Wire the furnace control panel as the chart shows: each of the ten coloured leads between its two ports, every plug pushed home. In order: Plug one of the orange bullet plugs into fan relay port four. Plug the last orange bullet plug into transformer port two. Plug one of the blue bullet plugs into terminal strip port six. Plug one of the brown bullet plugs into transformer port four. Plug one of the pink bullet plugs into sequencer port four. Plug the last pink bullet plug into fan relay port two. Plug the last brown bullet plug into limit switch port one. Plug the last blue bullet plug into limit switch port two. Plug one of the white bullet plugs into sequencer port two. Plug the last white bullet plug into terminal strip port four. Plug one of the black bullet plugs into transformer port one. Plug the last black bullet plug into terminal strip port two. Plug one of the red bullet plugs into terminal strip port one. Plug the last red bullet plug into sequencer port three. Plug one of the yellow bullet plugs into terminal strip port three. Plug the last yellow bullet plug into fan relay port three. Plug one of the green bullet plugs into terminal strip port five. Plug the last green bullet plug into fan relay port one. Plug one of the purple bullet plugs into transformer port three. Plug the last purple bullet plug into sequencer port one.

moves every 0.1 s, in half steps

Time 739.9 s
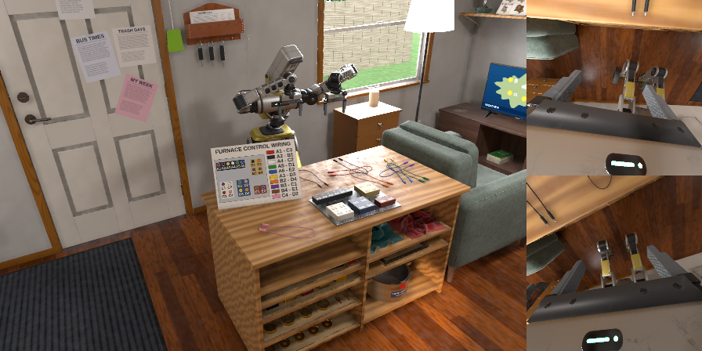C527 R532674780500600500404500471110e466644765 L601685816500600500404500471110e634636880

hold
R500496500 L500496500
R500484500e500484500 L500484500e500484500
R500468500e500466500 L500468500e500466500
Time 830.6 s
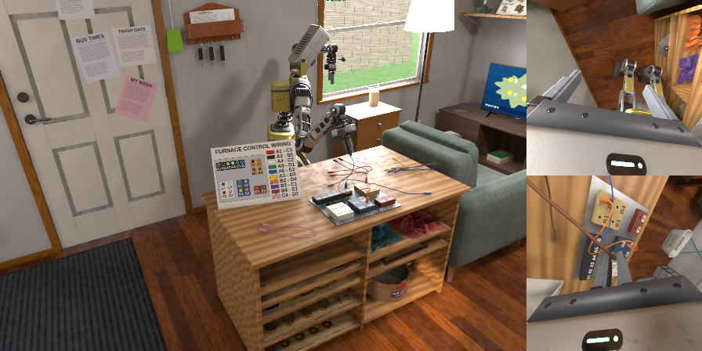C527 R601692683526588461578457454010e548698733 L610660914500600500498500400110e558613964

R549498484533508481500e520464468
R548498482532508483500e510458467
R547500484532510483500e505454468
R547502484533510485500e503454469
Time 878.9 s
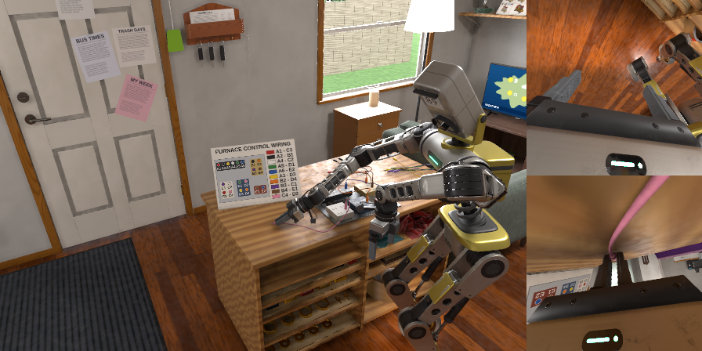C527 R505742613418558499501500400011e605681650 L593705511500600500570500571110e618612455

R500470500499502496500
R501438502499506491500
R504414502500510481500
R508404502500514474500
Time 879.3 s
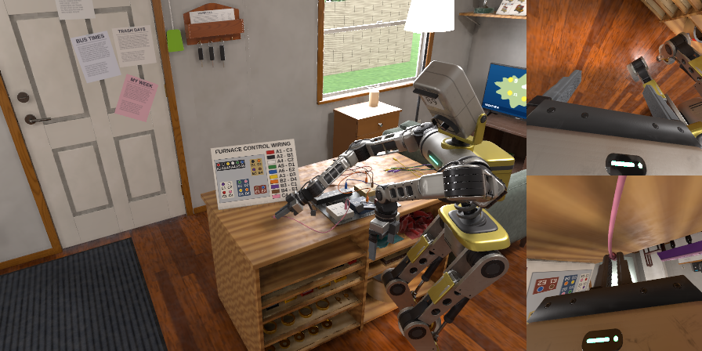C527 R506731614422563502497500400010e603674654 L593705511500600500570500571110e618612455

R509398503499516469500
R512398504496518469500
R518396505495518467500
R525398505495518467500
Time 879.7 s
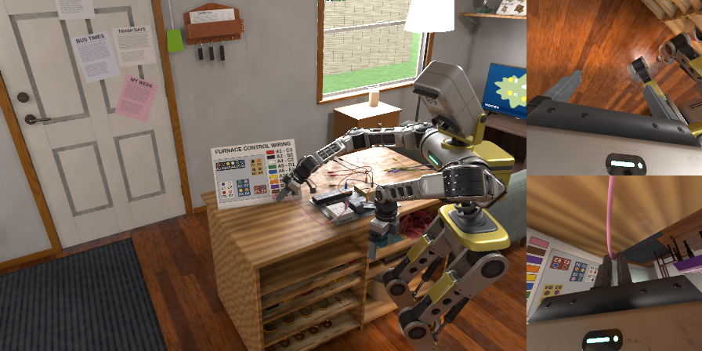C527 R509709615439579509484500401010e599660654 L593705511500600500570500571110e618612455

R542406513493518468500
R564420520492518469500
R584450529491518468500
R599478533491520468500
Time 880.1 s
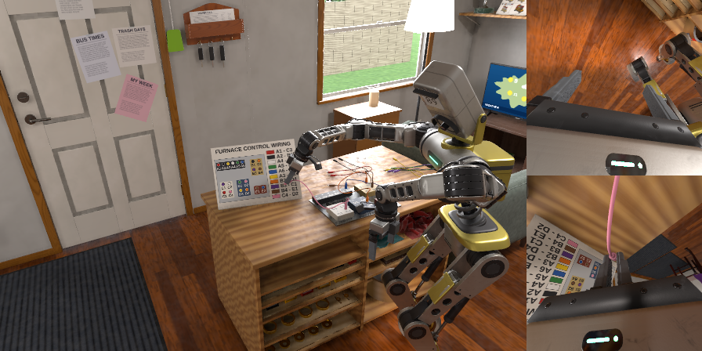C527 R519693618457590511473499404010e600651657 L593705511500600500570500571110e618612455

R605494536491520468500
R607498539488520467500
R607500539486520468500e549492552
R608502536486520468500
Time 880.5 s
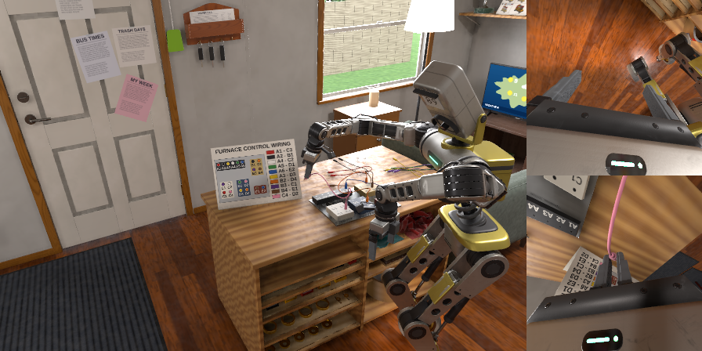C527 R544692627483598507458500409010e609650668 L593705511500600500570500571110e618612455

R608500536485520469500
R608502536482520469500
R608500536482520469500
R608502536481520472500
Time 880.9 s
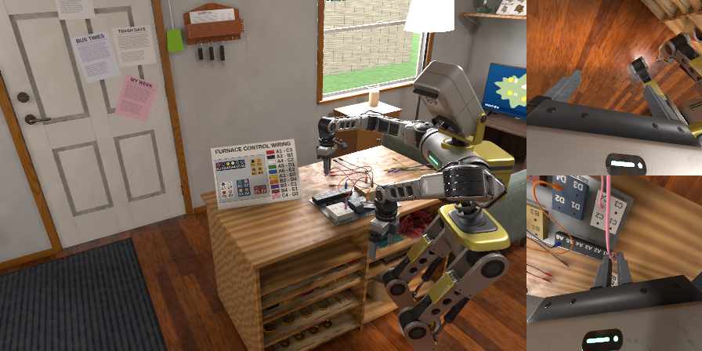C527 R567692635505600496445500416010e622650678 L593705511500600500570500571110e618612455

R606500538480520473500
R606500538480518473500
R606504538480518473500
R602512535478520474500
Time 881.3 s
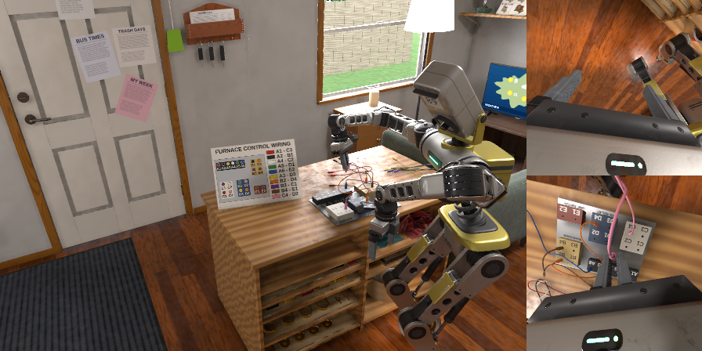C527 R587692642520596482436499423010e641649687 L593705511500600500570500571110e618612455

R592534530477520477500
R574558525477518477500
R547580517478516478500
R524594511482514483500
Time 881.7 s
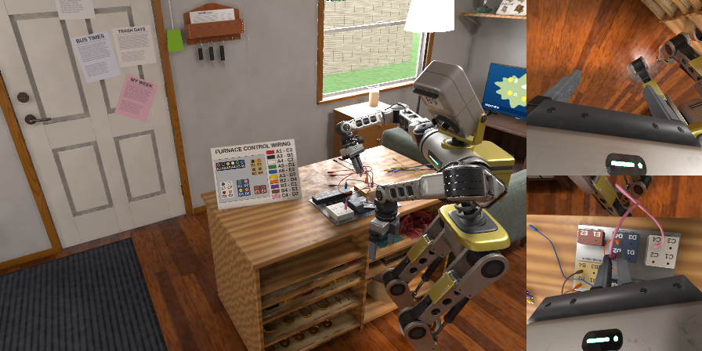C527 R606704648534585461425500434010e656646689 L593705511500600500570500571110e618612455

R511600505489510491500
R504594502
R500572500
R500548500
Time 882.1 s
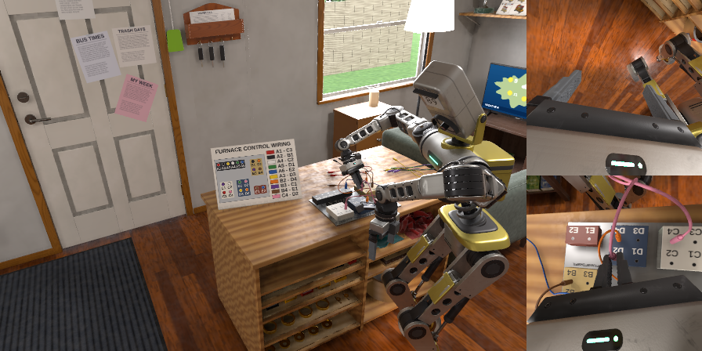C527 R607723649536581455422500437010e652650689 L593705511500600500570500571110e618612455

R500528500
R500514500
R498506501
R500504500
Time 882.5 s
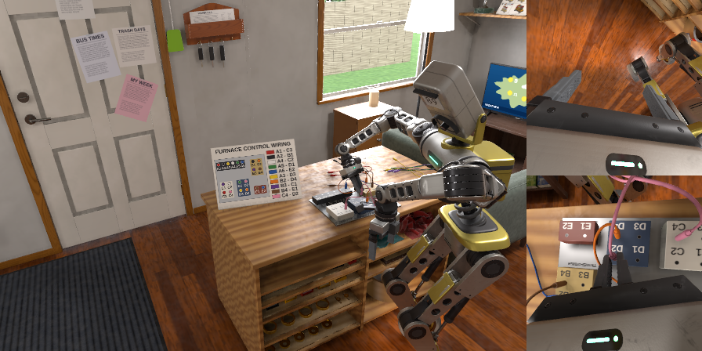C527 R607727649536582455422500437010e651651689 L593705511500600500570500571110e618612455

hold
hold
hold
hold
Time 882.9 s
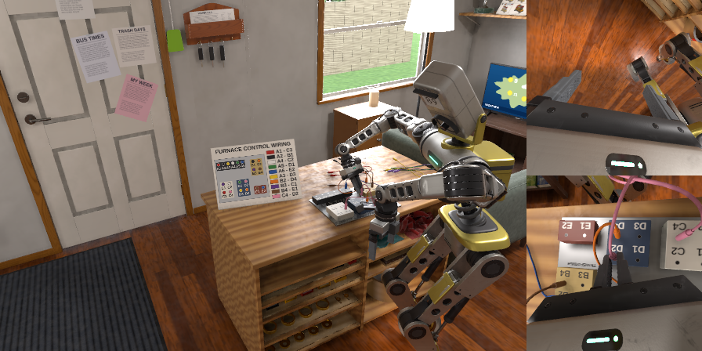C527 R607727649536582455422500437010e651651689 L593705511500600500570500571110e618612455

R500504500
R500508500
R500512500
R500514500
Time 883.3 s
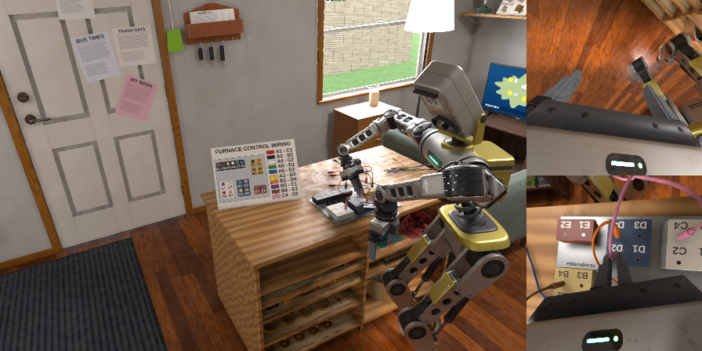C527 R607729649536582455422500437010e650652689 L593705511500600500570500571110e618612455

R500518500
R500522500
R500526500
R500530500
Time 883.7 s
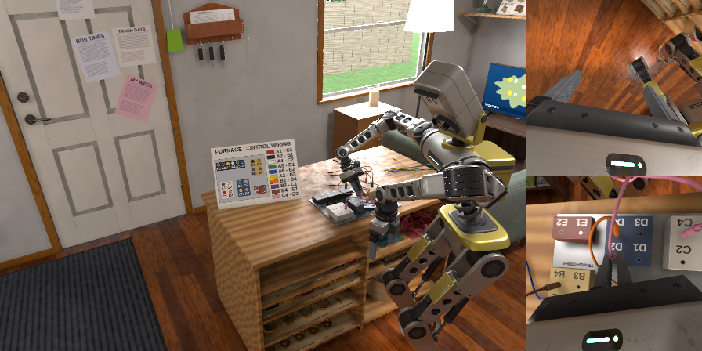C527 R607732649536581455422500437011e649653688 L593705510500600500570500571110e618612455

R500524500
hold
R500516500
R500508500
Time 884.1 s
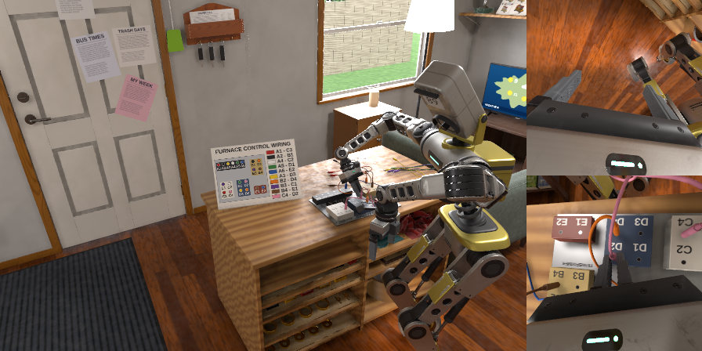C527 R607732649537581454422500437010e648653688 L593705510500600500570500571110e618612455

hold
R500506500
hold
hold
R500500500500500500500
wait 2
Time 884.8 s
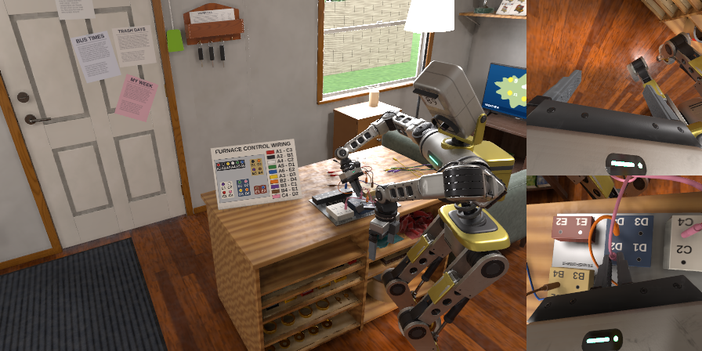C527 R607732649537581455422500437010e649653688 L593705511500600500570500571110e618612455

hold
R500500500500500500514
R500500500500500500509
hold
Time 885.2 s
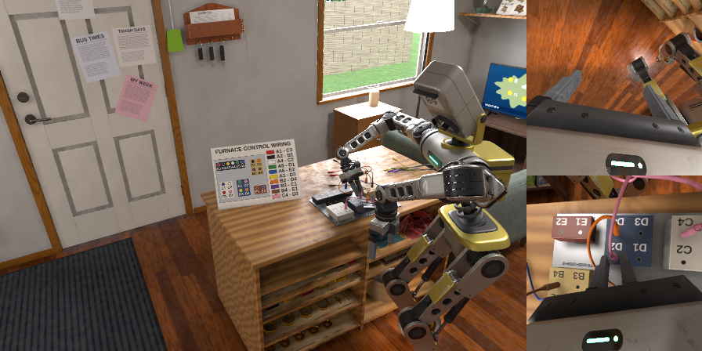C527 R607732649536581455422500437019e649653688 L593705511500600500570500571110e618612455

hold
R498488504
R491456511501500502500
R483424518
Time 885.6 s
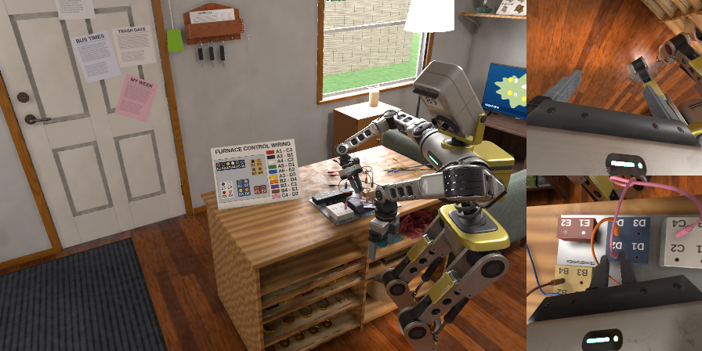C527 R606726650536582455422500437019e650652689 L593705511500600500570500571110e618612455

R483406521
R483404521503498501500
R484414515505490504500
R487428509509482506500
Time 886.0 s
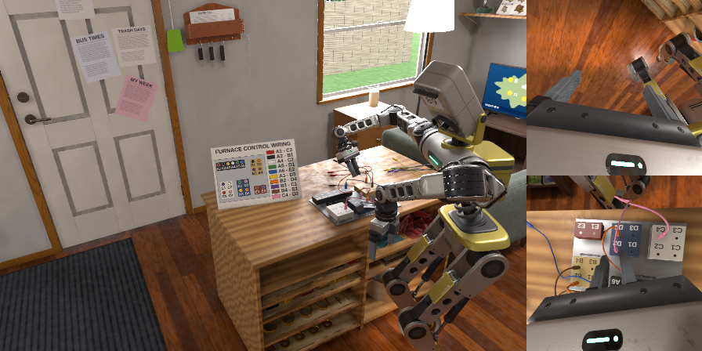C527 R602706654536584459425500434019e653648689 L593705511500600500570500571110e618612455

R489442505511474509500
R487452499513470513500
R486456493513468516500
R483462485513468516500
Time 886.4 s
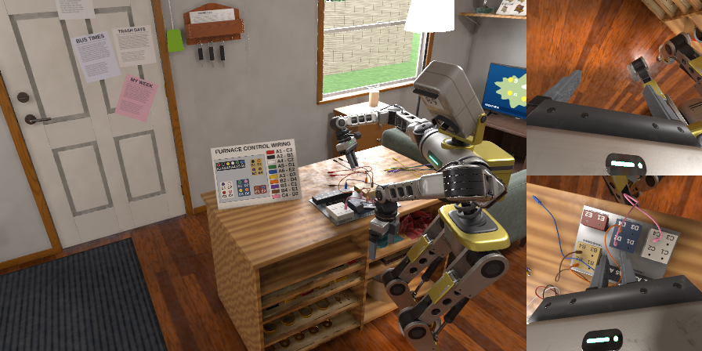C527 R599695654534591475442500419019e650648689 L593705511500600500570500571110e618612455

R476472478511468517500
R468480473509470518500
R464488471509470518500
R464494471510468519500
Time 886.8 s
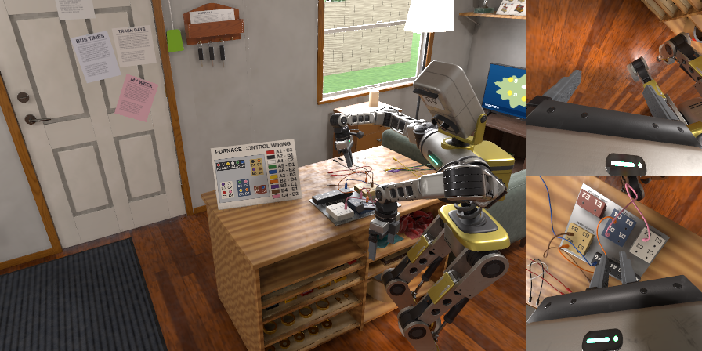C527 R592692648525596490462500407019e643650687 L593705511500600500570500571110e618612455

R464498471508468519500
R463498469506470520500
R463500469504470521500
R463500469503468522524e475500490
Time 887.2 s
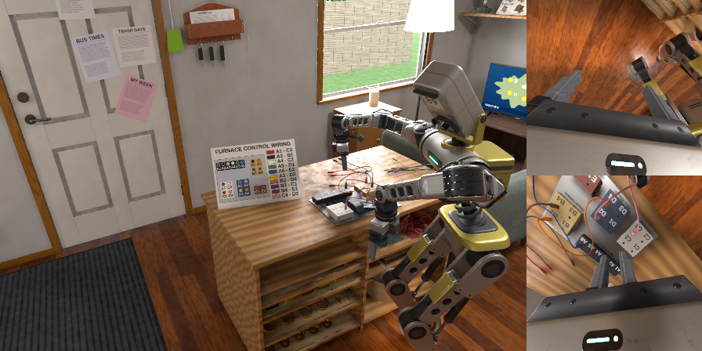C527 R585691641512599498485500401019e635651685 L593705511500600500570500571110e618612455

R461498470502468521500e478496493
R461498470502470521500
R463500469500470522500
R464500471497468521500
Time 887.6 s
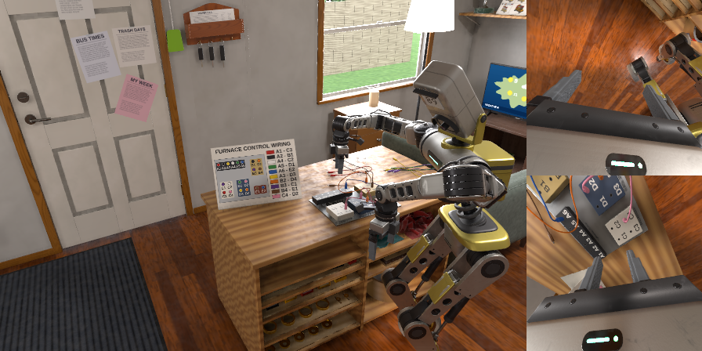C527 R577691635498600500505500400043e631651683 L593705511500600500570500571110e618612455

R464500471497468521500
R463498469497470521500
R463498469494470521500
R463498469493468519500
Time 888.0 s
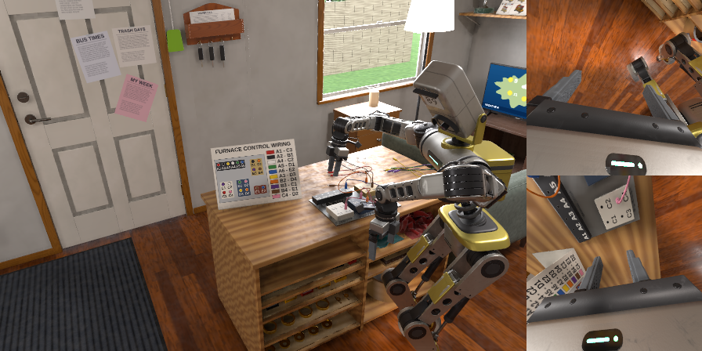C527 R568691628482598494532500405043e628652682 L593705511500600500570500571110e618612455

R464500471492468520500
R469500475492474517500
R484500487497488509500
R495498496
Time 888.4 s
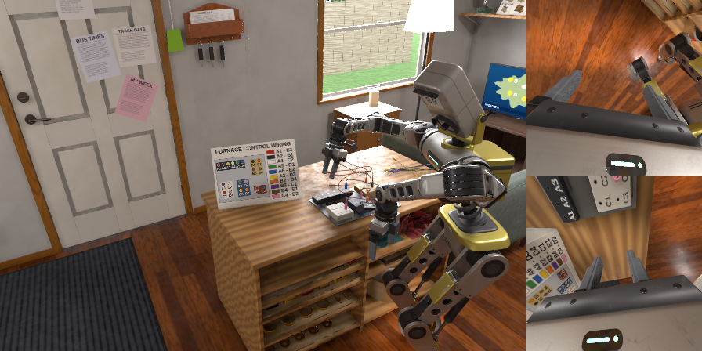C527 R563691624474596487545500411043e627654681 L593705511500600500570500571110e618612455

hold
hold
B500500502
B500500511
B500500525
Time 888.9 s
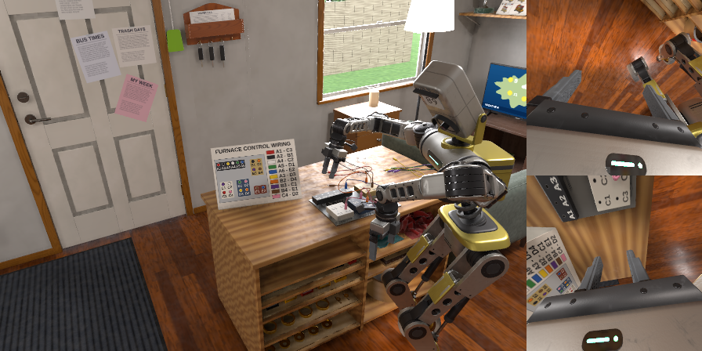C527 R563690623474596487545500411043e626654681 L593705510500600500570500571110e620612454

R499500498500498500500 B500500540
L501500497 B500500553
R501500497 B500500563
R501500497 L502500499 B500500569
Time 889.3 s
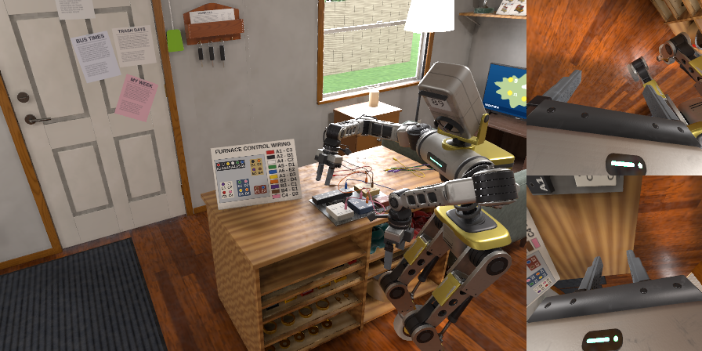C527 R554691605477596483560500420043e608654672 L602705498500600500558500582110e636612447

B500500572
B500500572
B500500568
B500500561
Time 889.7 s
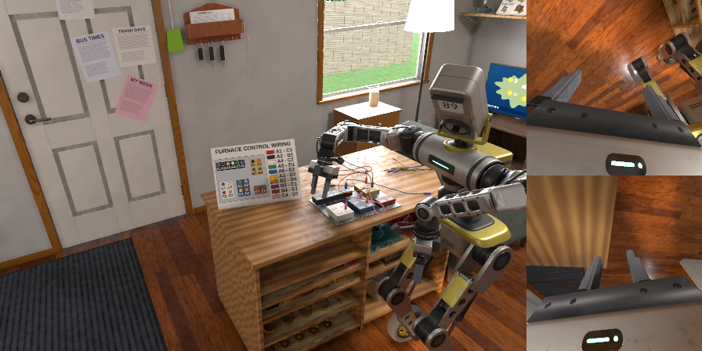C527 R547691578481596478575500434043e586654655 L617705484500600500539500592110e661612441

B500500551
B500500539
R499500503 B500500525
L498500501 B499500511
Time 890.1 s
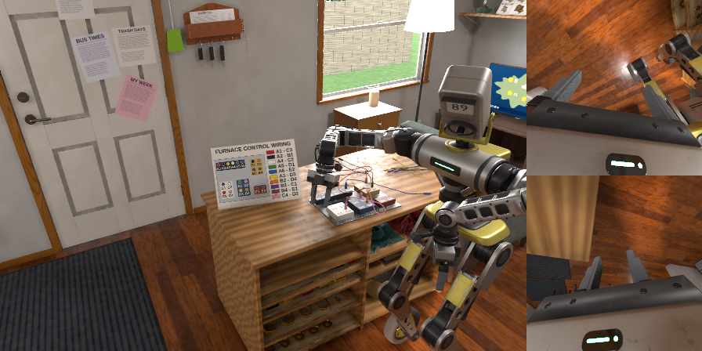C527 R546691562484596476583500444043e575654643 L627705477500600500528500596110e676612440

B492500502
R501500502 L498500501 B479500499
B464500499
B451500499
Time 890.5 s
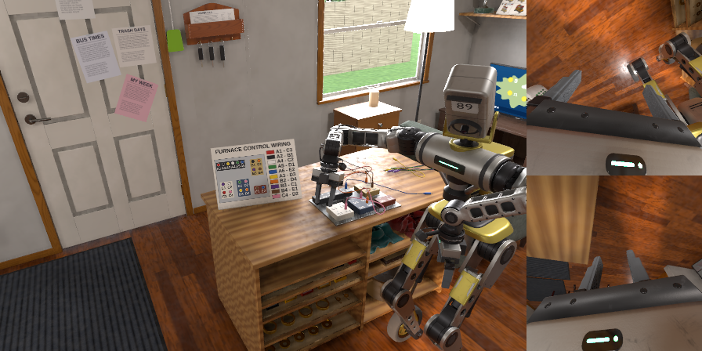C527 R553691566484596476583500444043e582654647 L633705481500600500527500596110e683612445

B444500500
R501500502 B441500500
B444500500
B450500500
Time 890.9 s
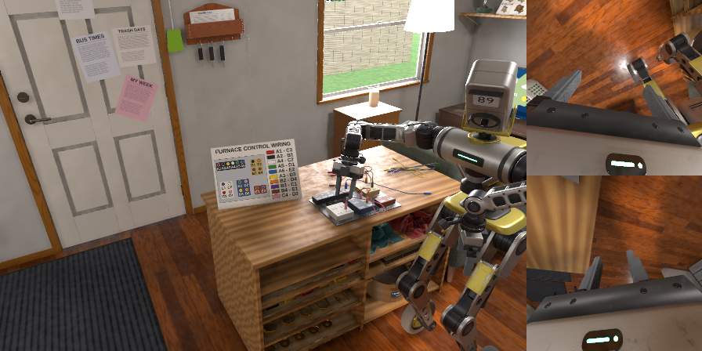C527 R575691579484596476583500444043e603654660 L655705494500600500527500596110e704612457

B461500500
B475500500
B490500499
B499500494
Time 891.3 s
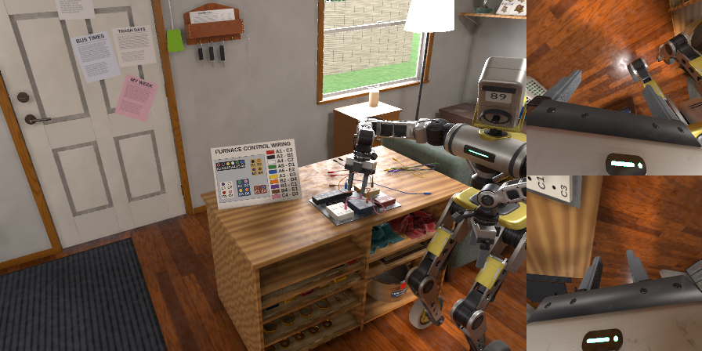C527 R586690585483596476583500444043e614654666 L666705500500600499528501596110e715612463

B502500485
B501500473
B500500461
R499500503 L498500501 B500500451
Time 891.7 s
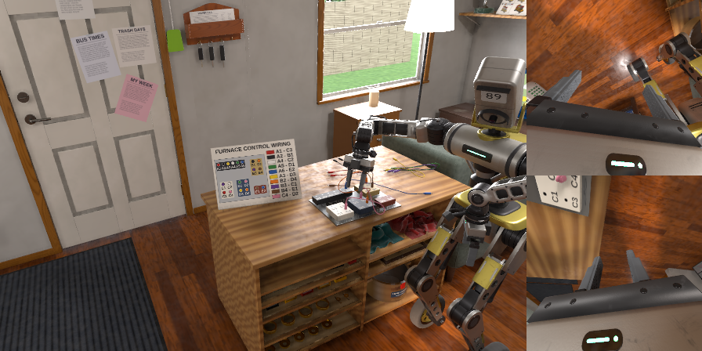C527 R585691592482596477579500439043e620654673 L660705502500600500533500594110e705612463

R499500503500502500500 B499500443
B499500436
L501500502 B500500429
B500500425
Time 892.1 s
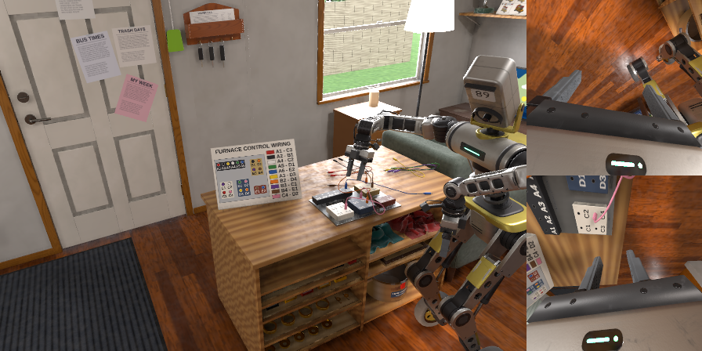C527 R590691619478596481565500424043e639654689 L645705515500600500552500586110e683612467

B500500422
R501500502 B500500421
B500500422
R500500500 B500500424
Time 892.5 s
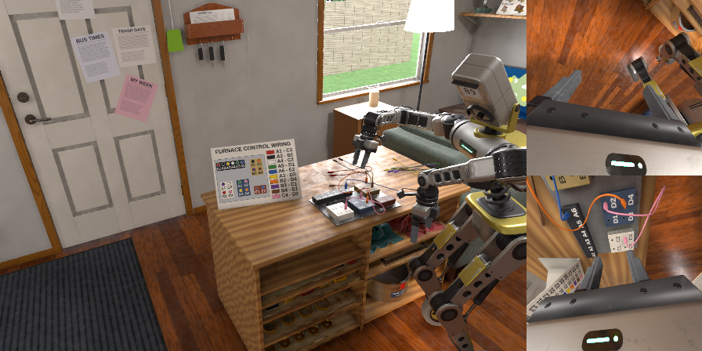C527 R602691647474596487545500411043e667653704 L631705533500600500570500571110e656612477

B500500428
B500500434
B500500442
B500500450
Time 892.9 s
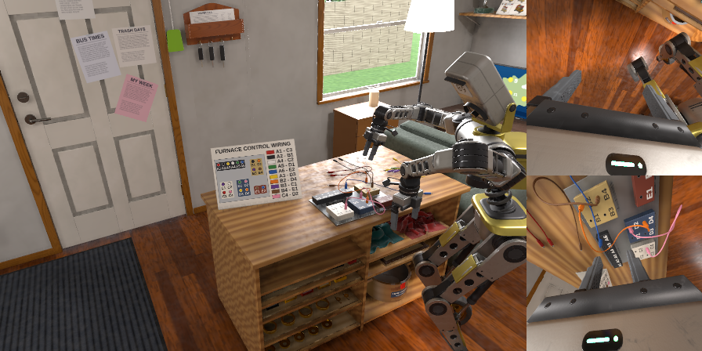C527 R618691668472596492526500403043e692653710 L623705551500600500583500555110e637612491

R499500498 B500500459
B500500470
R499500498 B500500482
L501500497 B500500492
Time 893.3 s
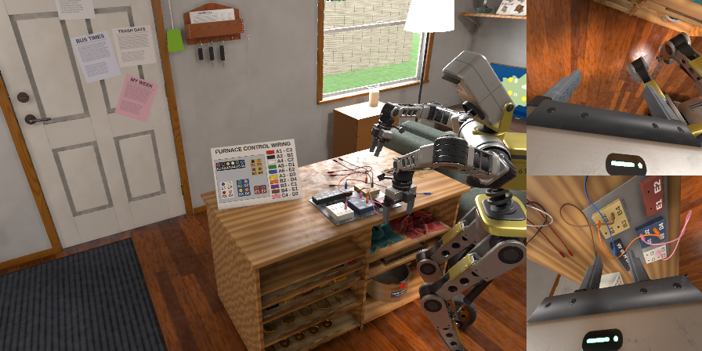C527 R626691676471596495517500401043e704654712 L620705559500600500588500547110e628612498

R499500498
hold
hold
hold
hold
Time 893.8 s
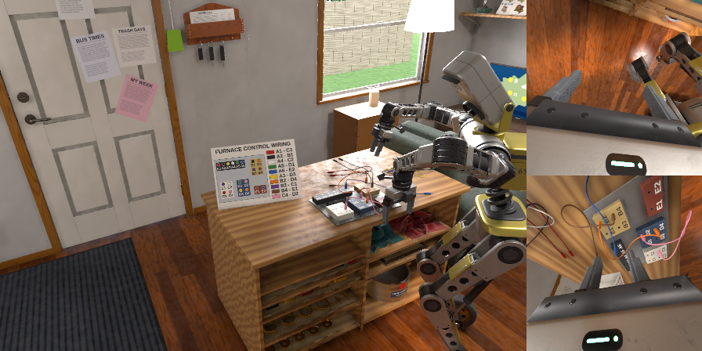C527 R626691676471596495516500401043e704654712 L621705559500600500588500547110e628612498

R498500501500502500500
R492500506501504504500
R482502512503510508500
R473502520504516509500
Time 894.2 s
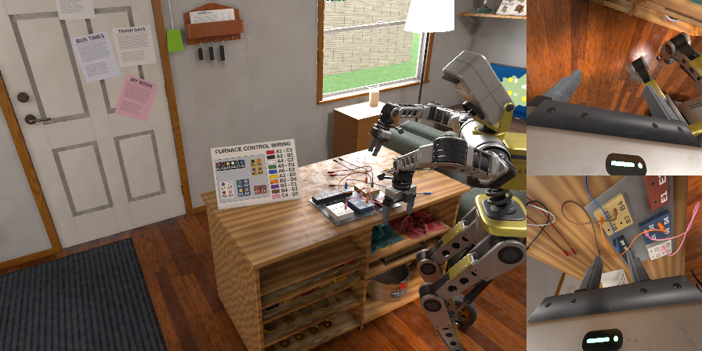C527 R624691678467595498511502401043e704654712 L621705559500600500588500547110e628612498

R465502528504520514500
R457500533505524518500
R452498539505528523500
R444496546506530527500e494500499
